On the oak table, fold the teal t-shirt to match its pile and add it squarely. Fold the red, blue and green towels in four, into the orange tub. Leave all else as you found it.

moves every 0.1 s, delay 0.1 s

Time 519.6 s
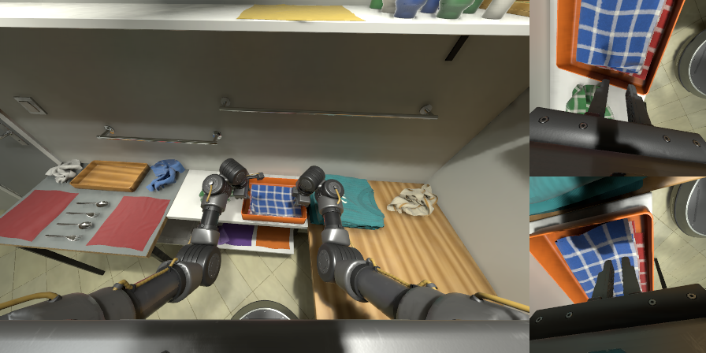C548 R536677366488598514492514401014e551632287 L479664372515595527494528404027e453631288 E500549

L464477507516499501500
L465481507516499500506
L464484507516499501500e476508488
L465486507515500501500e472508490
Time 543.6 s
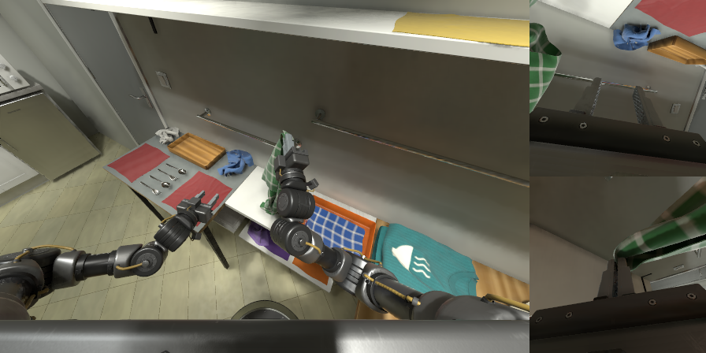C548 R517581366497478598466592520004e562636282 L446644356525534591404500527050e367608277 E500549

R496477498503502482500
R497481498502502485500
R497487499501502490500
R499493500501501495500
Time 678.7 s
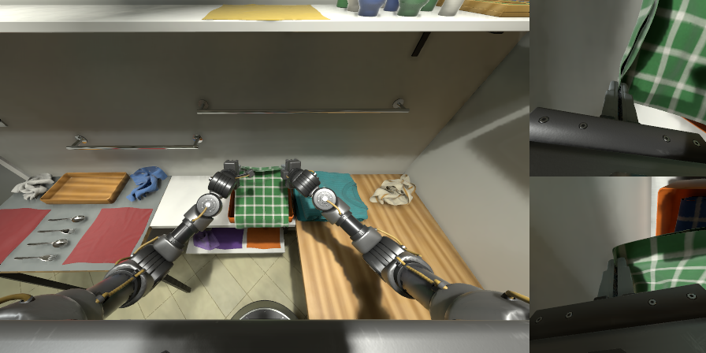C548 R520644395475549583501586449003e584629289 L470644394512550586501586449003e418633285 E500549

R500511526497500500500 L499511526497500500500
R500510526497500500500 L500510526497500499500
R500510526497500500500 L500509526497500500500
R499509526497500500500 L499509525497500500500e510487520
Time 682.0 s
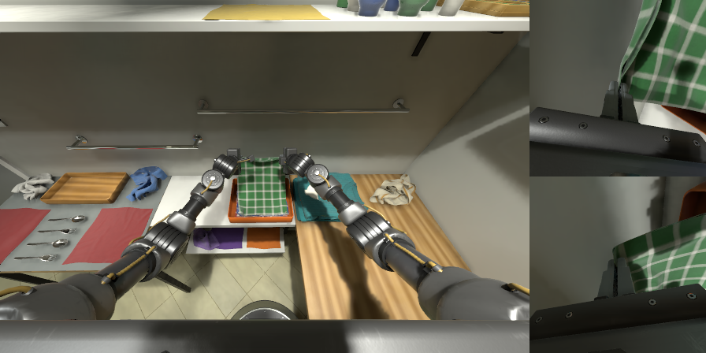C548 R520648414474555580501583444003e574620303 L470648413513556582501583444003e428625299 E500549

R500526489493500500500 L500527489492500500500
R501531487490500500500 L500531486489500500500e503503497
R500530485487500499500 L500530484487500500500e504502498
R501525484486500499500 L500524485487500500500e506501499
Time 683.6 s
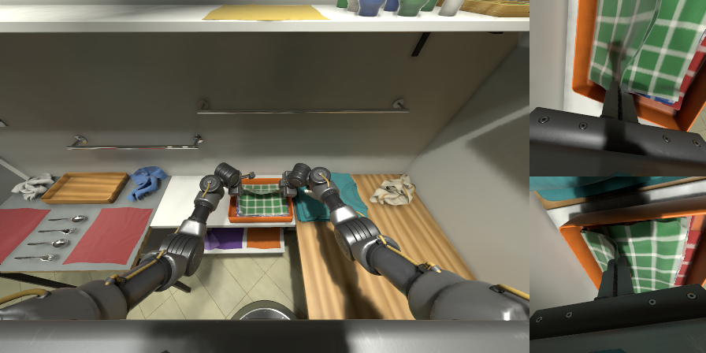C548 R520680385475592531501533405003e564622302 L470679385513594532501532405003e441629294 E500549

R500514477488500500500 L500513477488500500500
R500515477489500500500 L500513478489500500500
R500516479491500500500 L501514479491500500500
R501517481492500499500 L501515481493500500500
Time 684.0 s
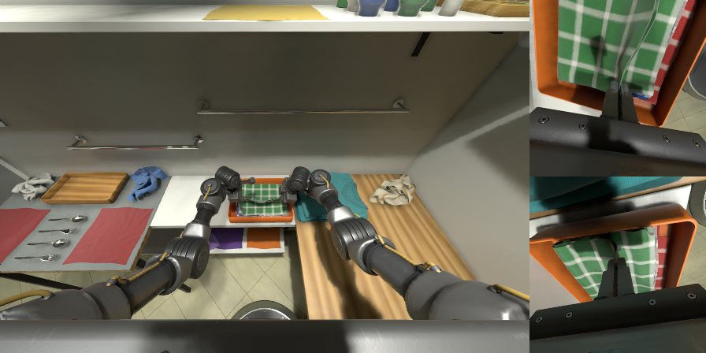C548 R520686376475595517501517402003e561622302 L471684375514598517501517401003e445630292 E500549

R501514485494499500500 L500513485495500500500
R500510490496499500500 L500509490496500500500
R500505495498500500500 L500505495
hold
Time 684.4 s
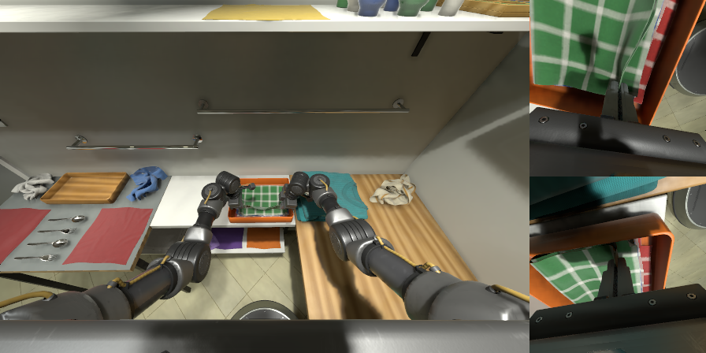C548 R521692370475597508502509400003e560623301 L471689369514599509501509400003e446631290 E500549

hold
hold
hold
hold
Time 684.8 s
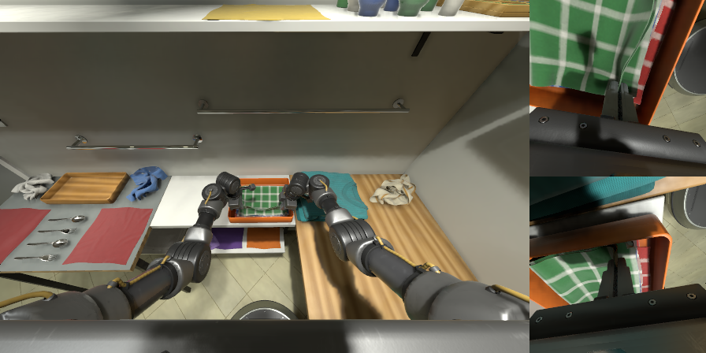C548 R521692369476597508501508400003e560623301 L471690369514599509501509400003e446631290 E500549

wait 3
R500499498499500500510 L500499498499500500510
R500498497499500500508 L500498497498500500508
R500498498499500500500
R500499498 L500499499
R500499497 L500498497
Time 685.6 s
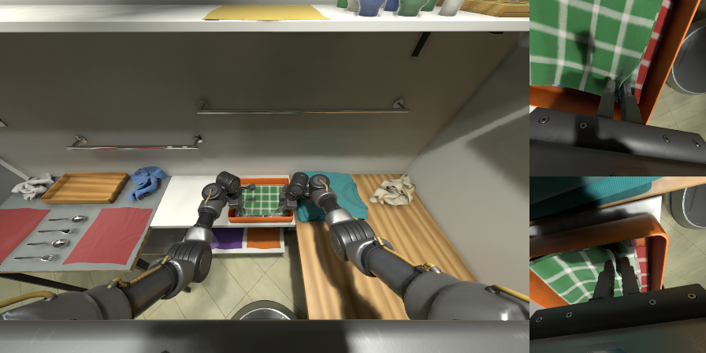C548 R521692368476597507501508400011e560623301 L471689368514599507501507400011e447631290 E500549

R500497495 L500497494
R500494495 L500494495
R500492497 L500492497
R500490498 L500489499
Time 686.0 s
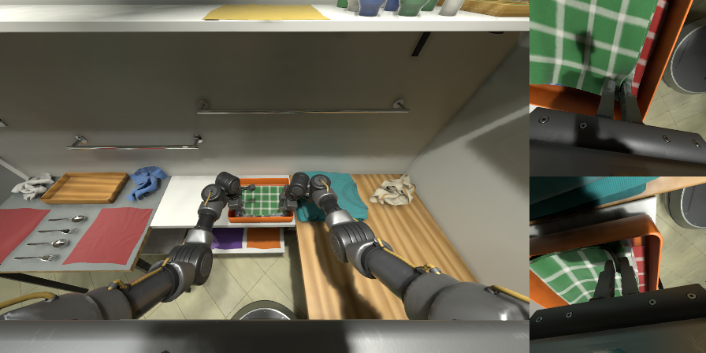C548 R521691367476597507502507400011e560624300 L471688366514599507501507400011e447632288 E500549

R500487499500500500503 L500488499500499500503
R500483499501500500500 L500483499502499500500
R500478500504500500504 L499479500504500500500
R501474500505500500500e487505492 L498475500505500500500
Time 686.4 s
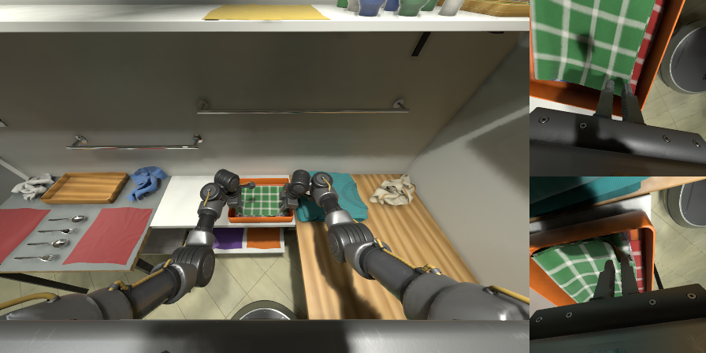C548 R521685366476597507501508400014e559624299 L471683366514599508502508400014e449632286 E500549

R502473501506500500500e481505491 L498475500506500500500
R501483500e485503494 L499483500
R500494500
hold
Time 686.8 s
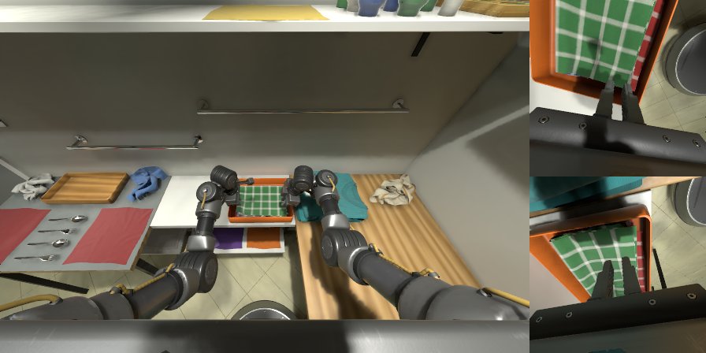C548 R521676367475596514501515401015e553626297 L470674366514598515502515401014e452633284 E500549

L501501501e499503496
Le498503495
R500496500501500500500 L500497499501500500503
R500491500502500500500e491500498 L499491499502500500500
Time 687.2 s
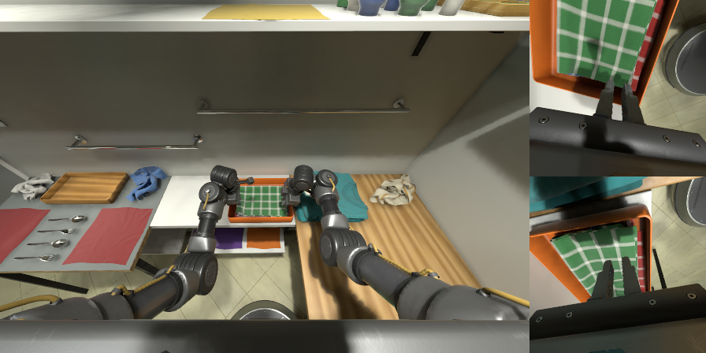C548 R521676367476596514501515401015e553626296 L470674366514598515501515401014e451634283 E500549

R500490500502500500500e488501497 L499490500502500500500
R500494500
L500498500
hold
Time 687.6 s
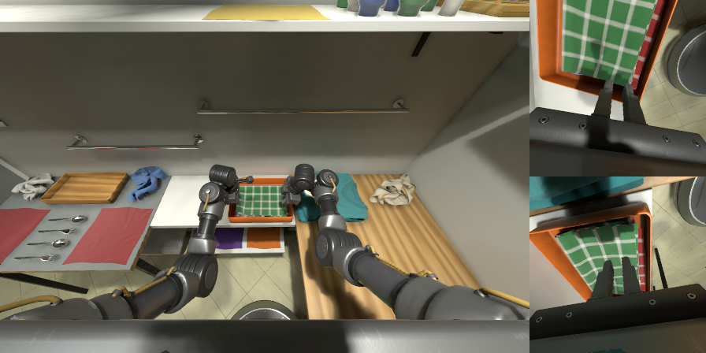C548 R521673367476596516501517401015e550626296 L470671366514598517502517401017e452634282 E500549

hold
hold
L500500500
hold
hold
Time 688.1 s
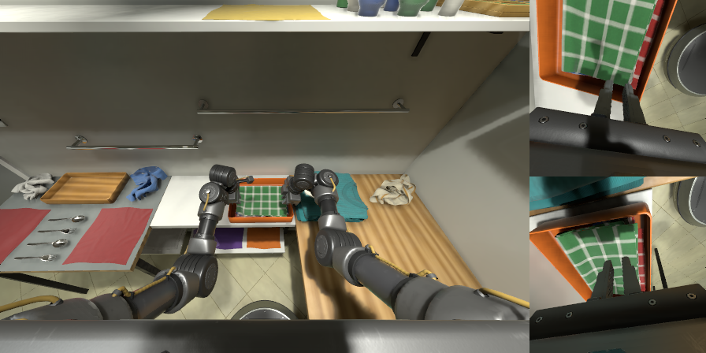C548 R521673367476596516501517401015e549626296 L470671366514598517502517401017e451634282 E500549

R501495504504500500506 L500496505504500500504
R501489509508500500514e504506493 L500491509508500500512
R501483513512500500500e506510488 L499486513513500501500
R500478515515500501514e510512486 L498482515515500501513
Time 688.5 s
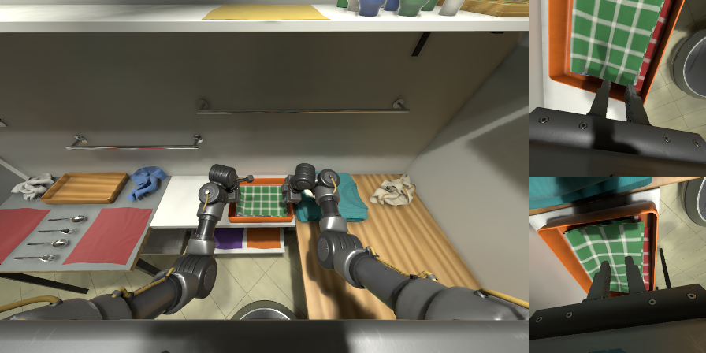C548 R522670369476594523501524403029e550627294 L470668369514596524502524403029e451635282 E500549

R501476515517500501500e518512486 L496480514517500500500
R501475513518500501508 L495479513517500500508
R502476509517500500500 L494479509517500500500
R502476506517500500508 L494478507517500500509
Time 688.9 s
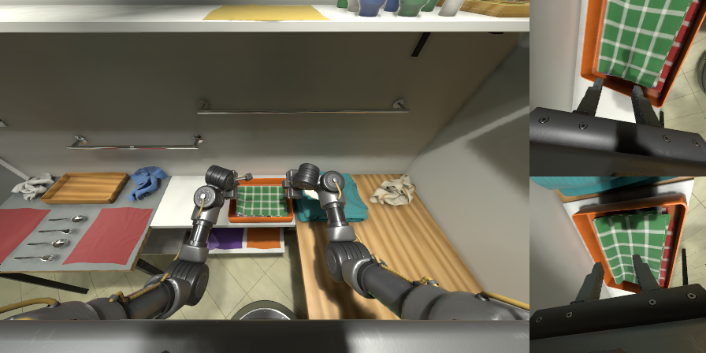C548 R522661375475587544501545411045e556631289 L469660374513588545501545411045e445637279 E500549

R504476503517500501500 L492477504517500500500e478508485
R507475501518500501508 L489476502517500500508
R512475500518499501500 L488476500517500500500
R515475500517499501508 L487475499517500501508
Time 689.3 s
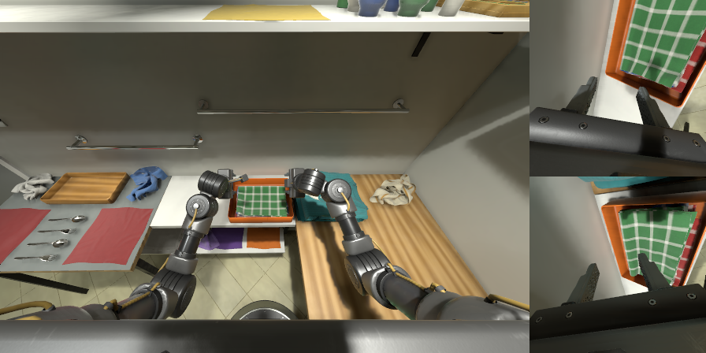C548 R524651376476574563501565424061e571635284 L465651376513575565501565424062e436640274 E500549

R517476499517500501500 L486475498517500501500
R517476498517500501509 L485475496517500500509
R519475492517500501500 L483475490517500500500
R522474485517500500508 L481475484517500500508
